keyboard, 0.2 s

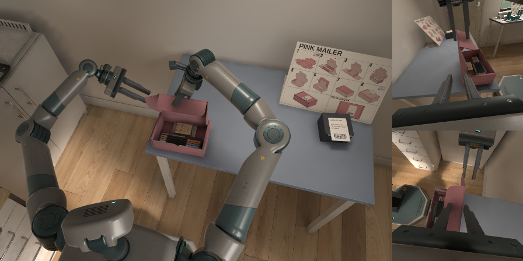R -107 987 735, -42 91 8, 21 0 98, 39. L -247 1051 800, 84 51 -18, -21 0 -98, 34. Base. Camera 1207, -2 86 51, 100 3 0

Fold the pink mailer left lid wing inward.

R> x1 L> d3 s16 z29
